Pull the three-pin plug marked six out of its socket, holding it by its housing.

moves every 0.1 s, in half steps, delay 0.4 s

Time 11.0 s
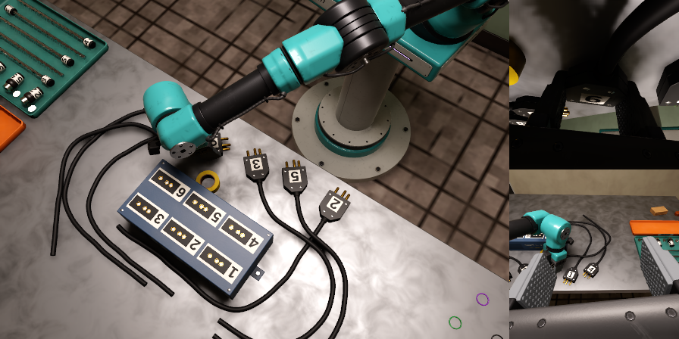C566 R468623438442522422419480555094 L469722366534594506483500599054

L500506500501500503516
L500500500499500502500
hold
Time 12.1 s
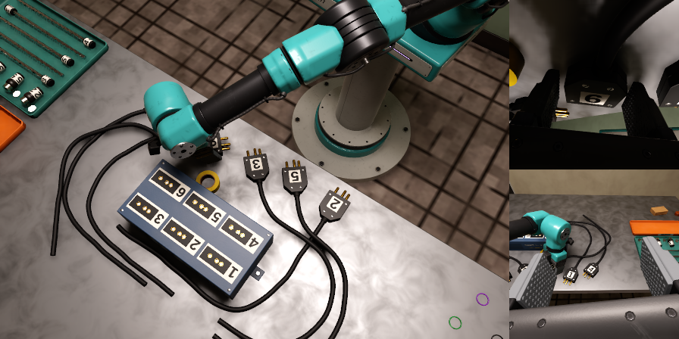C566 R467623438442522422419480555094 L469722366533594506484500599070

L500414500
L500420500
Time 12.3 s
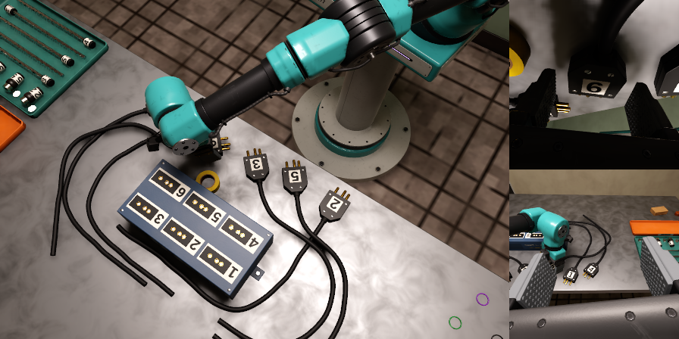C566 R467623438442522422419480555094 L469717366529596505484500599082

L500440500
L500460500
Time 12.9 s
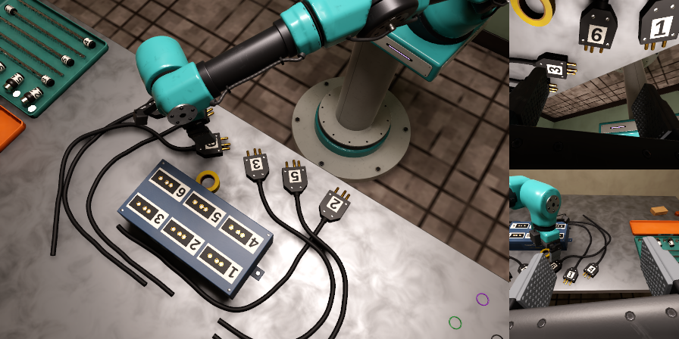C566 R468623438442522422419480555094 L468692366523597503484500599094

hold
hold
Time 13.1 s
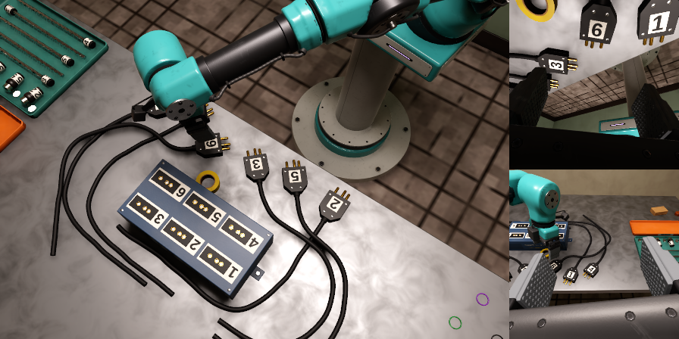C566 R468623438442522422419480555094 L468690366523597504484500599094

hold
hold
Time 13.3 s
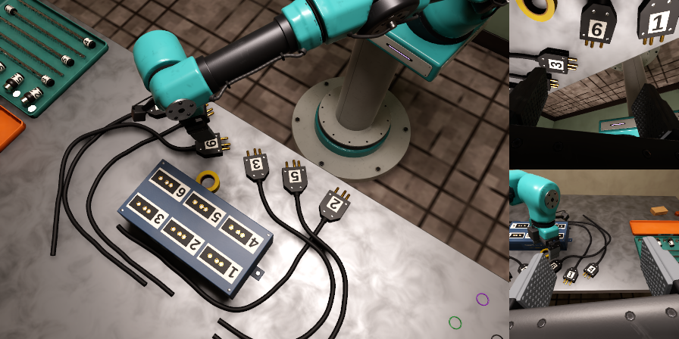C566 R467623438442522422419480555094 L468690366523597504484500599094

hold
hold
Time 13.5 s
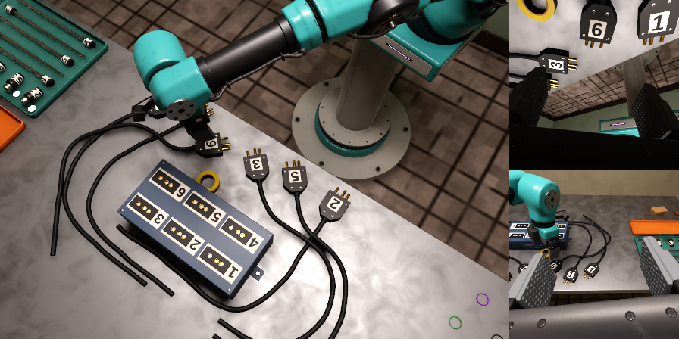C566 R467623438442522422419480555094 L468690366523597504484500599094

hold
hold
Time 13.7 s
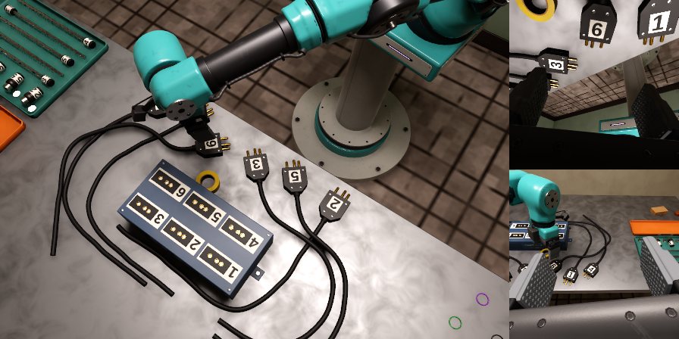C566 R467623438442522422419480555094 L468690366523597504484500599094

hold
hold
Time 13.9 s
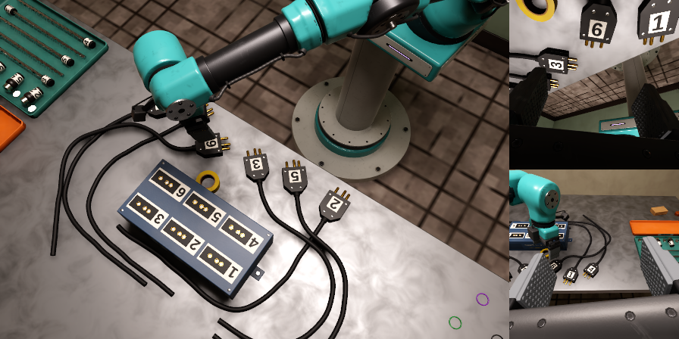C566 R467623438442522422419480555094 L468690366523597504484500599094

done
